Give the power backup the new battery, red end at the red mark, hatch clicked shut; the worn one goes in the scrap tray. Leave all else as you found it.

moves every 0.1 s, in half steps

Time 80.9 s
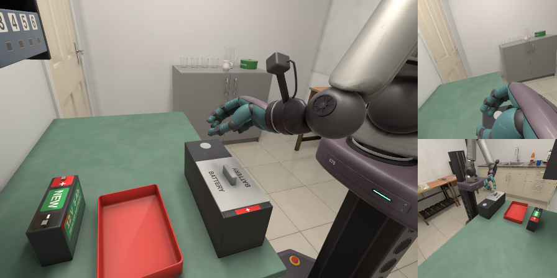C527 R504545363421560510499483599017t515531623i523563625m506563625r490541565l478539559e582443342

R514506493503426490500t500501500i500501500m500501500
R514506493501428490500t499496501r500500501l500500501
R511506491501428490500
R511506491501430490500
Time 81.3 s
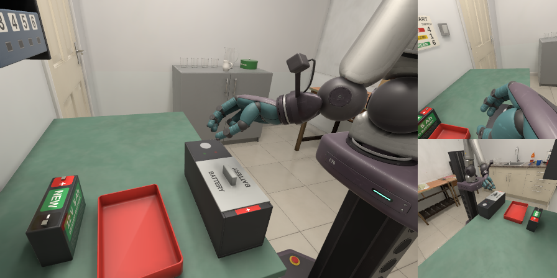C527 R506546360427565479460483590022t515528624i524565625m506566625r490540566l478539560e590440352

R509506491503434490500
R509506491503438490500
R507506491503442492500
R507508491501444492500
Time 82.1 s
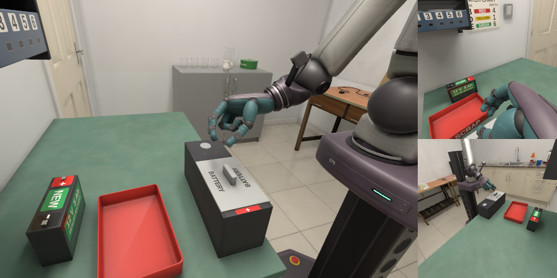C527 R509549356460571442412488545022t515528624i524565625m506566625r490540566l478539560e592439359

R507514488503430488500
R507516488501428488500
R507516486501426488500
R507516488501426488500e406526498
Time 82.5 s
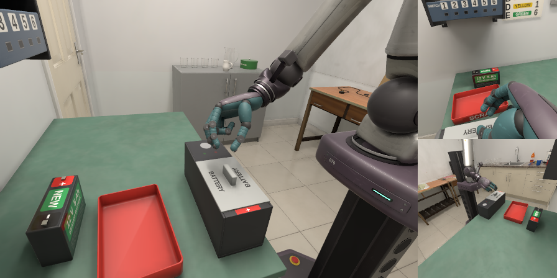C527 R510551353490574433401493507022t515528624i524565625m506566625r490540566l478539560e579441359

R505516486503428488500
R507516486503436490500
R507518486501446492500
R507514490500462494500
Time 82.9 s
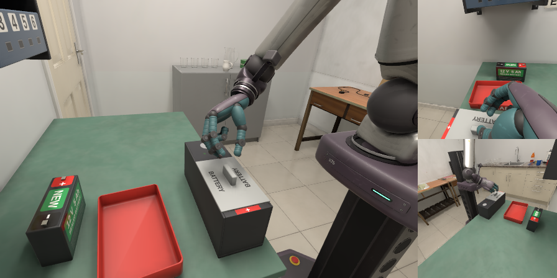C527 R512554351518575436404499472022t515528624i524565625m506566625r490540566l478539560e566446359

R506508494
hold
hold
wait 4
R504498502
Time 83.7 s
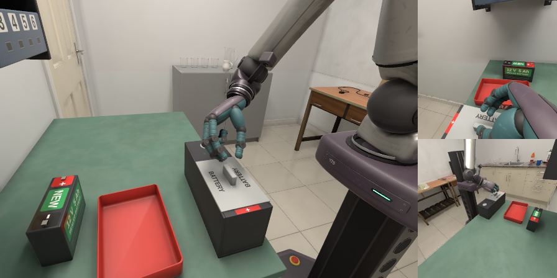C527 R513554350522574437406500467022t515528624i524565625m506566625r490540566l478539560e563447359

hold
hold
hold
R502502500
R502518498
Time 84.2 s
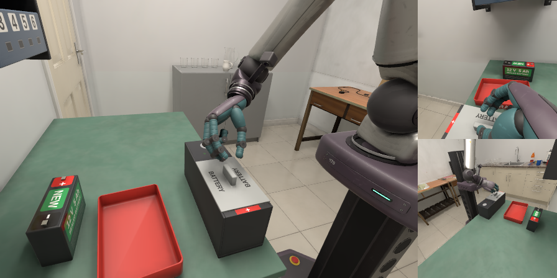C527 R513554350522574437406500467022t515528624i524565625m506566625r490540566l478539560e563447359

R504536494
R504550494
R504552496
R502544500
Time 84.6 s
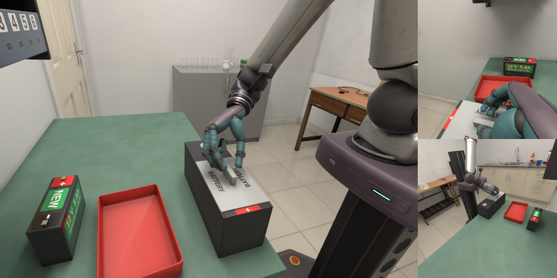C527 R513560349522574437406500467022t515528624i524565625m506566625r490540566l478539560e557450359

R502534502
R502520502
hold
hold
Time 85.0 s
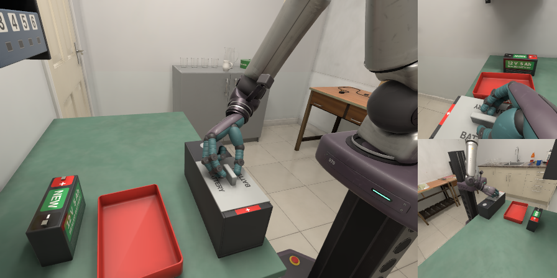C527 R513565349522574437406499467022t515528624i524565625m507565625r490540566l478539560e553453360

hold
Rt500504500i500496500m499496500
hold
Rt500504500i500496500
Rt500503500i500496500m500496500
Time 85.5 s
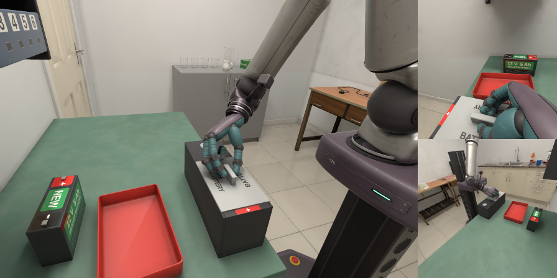C527 R513565349522574436406499467016t515532624i524562625m507564625r490540566l478539560e553453360

R504504502502500498500t500503500i500496500m500496500
Rt500503500i500496500m500495500
Rt500499500i500495500m499495500
Ri499500500m499494500
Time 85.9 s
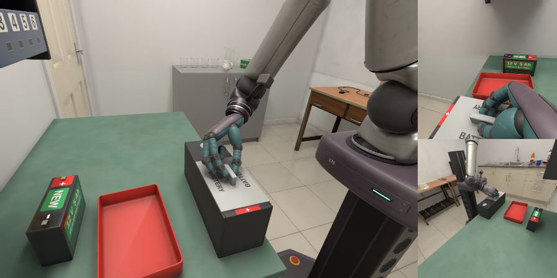C527 R513565350522574437406499467013t515533624i524558626m507563626r490540566l478539560e553453360

R506504500i500501500m499494500
Rm499493499
Rm499493499
Rm499492499
hold
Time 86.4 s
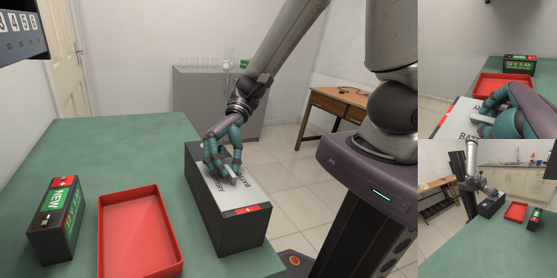C527 R513565350521574437406499467013t515532624i524559626m507560627r490540566l478539560e553453360

Rm499492499
Rm499492498
Rm499491498
Rt501509497i499495498m499492496r500500499l501500499
Rt503527490i497486495m498485492r500500497l501500497
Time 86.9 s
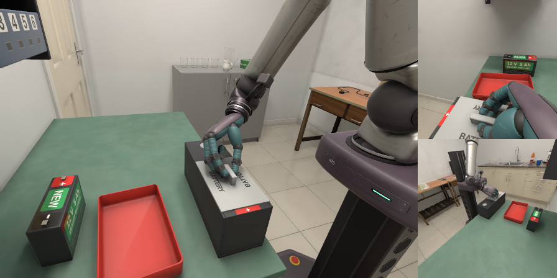C527 R513565349522574437406499467009t515534624i524557625m507557626r490540566l479539560e553453360

Rt506541478i496478490m497477486
Rt507543475i496477489m497475485r500500497
R506496502r500500497l500500497
R504478502i498477488r500500497
